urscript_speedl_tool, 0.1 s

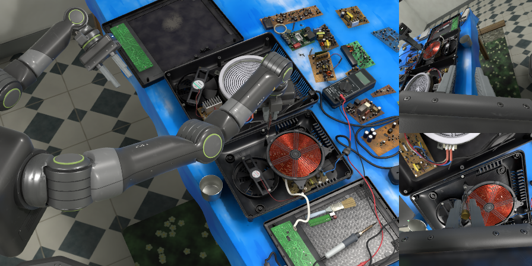R 171 1532 1077, 0 100 0, 99 0 14, 14. L -246 1475 1168, 62 46 -64, -76 54 -36, 35. Camera 1699, -1 83 55, 100 2 0

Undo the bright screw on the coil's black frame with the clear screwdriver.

speedl(in_tool([-0.001, -0.004, 0.003, 0.01, 0.00, 2.20]), a=5) # right
rq_move(255) # right
speedl(in_tool([0.000, 0.000, 0.000, 0.00, 0.00, 0.00]), a=5) # left
rq_move(174) # left
